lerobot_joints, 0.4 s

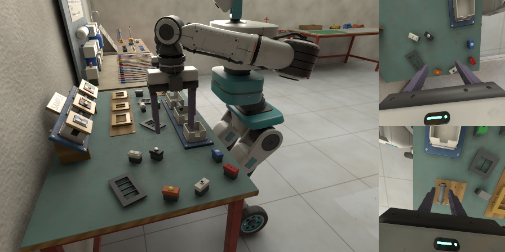R joints 87 80 -90 126 -92 88 -46, 345 -338 61, 0 1 -100, 100 3 0, 42. L joints 118 71 -104 97 -80 101 -63, 429 420 188, 0 0 -100, -100 -3 0, 88. Torso joints 270. Base. Camera 531 987 508, -22 -85 -49, -97 25 -1
{"right_j1.pos": 87.4, "right_j2.pos": 79.8, "right_j3.pos": -90.2, "right_j4.pos": 126.1, "right_j5.pos": -91.7, "right_j6.pos": 87.9, "right_j7.pos": -45.5, "right_grip.pos": 33, "left_j1.pos": 117.7, "left_j2.pos": 71.4, "left_j3.pos": -104.0, "left_j4.pos": 96.9, "left_j5.pos": -79.8, "left_j6.pos": 101.2, "left_j7.pos": -62.8, "left_grip.pos": 69, "t1.pos": 270.1, "forward.pos": 0.0, "left.pos": 0.0, "turn_left.pos": 0.0}

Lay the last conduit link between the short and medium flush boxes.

{"right_j1.pos": 86.5, "right_j2.pos": 82.5, "right_j3.pos": -90.2, "right_j4.pos": 123.9, "right_j5.pos": -92.4, "right_j6.pos": 87.3, "right_j7.pos": -50.4, "right_grip.pos": 33, "left_j1.pos": 117.7, "left_j2.pos": 71.4, "left_j3.pos": -104.0, "left_j4.pos": 96.9, "left_j5.pos": -79.8, "left_j6.pos": 101.2, "left_j7.pos": -62.8, "left_grip.pos": 69, "t1.pos": 270.1, "forward.pos": 0.0, "left.pos": 0.0, "turn_left.pos": 0.0}
